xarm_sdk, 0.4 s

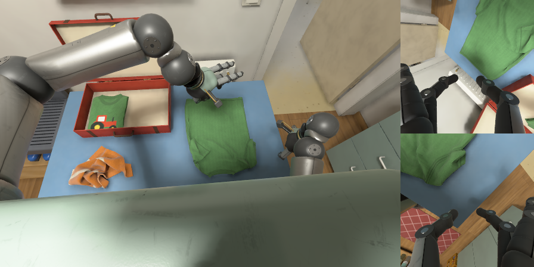R 344 -365 120, 8 0 -100, 70 -71 6, 34, tips 0 -27 145, 23 103 129, 0 25 147, -23 101 131. L 508 -81 307, 36 -42 -83, -34 77 -54, 34, tips 0 27 145, 23 -103 129, 0 -25 147, -23 -102 129. Base. Head -5 64. Camera 116 -6 794, 44 -4 -90, -8 -100 0
right.set_servo_cartesian([344.1, -365.2, 120.5, 176.7, -3.5, 44.8])
right.set_gripper_position(233)
right.move_thumb(0.0, -26.9, 145.0)
right.move_index(23.0, 102.9, 128.8)
right.move_middle(0.0, 25.3, 146.6)
right.move_ring(-23.0, 101.0, 130.6)
left.set_servo_cartesian([507.7, -81.5, 307.3, -146.9, 7.6, -151.0])
left.set_gripper_position(230)
left.move_thumb(0.0, 26.5, 145.0)
left.move_index(23.0, -102.6, 129.2)
left.move_middle(0.0, -25.4, 146.7)
left.move_ring(-23.0, -102.3, 129.3)
base.move(0.0, 0.0, 0.0)
head.move(-4.7, 63.9)

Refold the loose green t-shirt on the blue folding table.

right.set_servo_cartesian([344.0, -365.1, 120.3, 176.7, -3.4, 44.8])
right.move_thumb(0.0, -27.6, 145.1)
right.move_index(23.0, 102.8, 128.9)
right.move_middle(0.0, 25.3, 146.3)
right.move_ring(-23.0, 102.8, 128.8)
left.set_servo_cartesian([588.4, -105.8, 343.1, -138.7, 14.9, -156.4])
left.move_thumb(0.0, 26.4, 145.0)
left.move_index(23.0, -102.5, 129.3)
left.move_middle(0.0, -25.9, 146.5)
base.move(0.0, 0.1, 0.0)
